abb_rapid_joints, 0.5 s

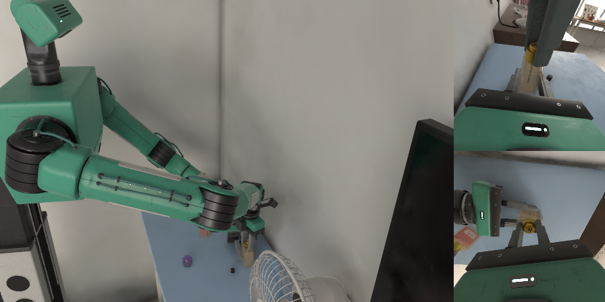R joints 74 10 -110 72 -98 63 39, 605 -8 92, -1 1 -100, 45 -89 -1, 27. L joints 37 16 -65 48 138 -53 67, 605 -8 34, 4 -96 -27, -100 -4 1, 36. Torso joints 783. Base. Camera 374 -1012 975, 13 88 -46, 99 -14 1
T_ROB_R: MoveAbsJ [74.5,10.4,-110.4,71.7,-97.7,63.1,39.0], vmax, fine, tool0;
T_ROB_R: g_MoveTo 27.2;
T_ROB_L: MoveAbsJ [37.3,16.4,-65.0,48.1,137.9,-53.2,66.6], vmax, fine, tool0;
T_ROB_L: g_MoveTo 35.8;
Set_torso [783.1];
Set_base [0.0,0.0,0.0];

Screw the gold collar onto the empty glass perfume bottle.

T_ROB_R: MoveAbsJ [72.2,11.2,-106.9,71.3,-100.3,65.1,104.7], vmax, fine, tool0;
T_ROB_R: g_MoveTo 15.7;
T_ROB_L: MoveAbsJ [37.2,16.2,-65.0,47.7,137.9,-53.3,66.1], vmax, fine, tool0;
T_ROB_L: g_MoveTo 26.0;
Set_base [0.0,0.1,0.0];
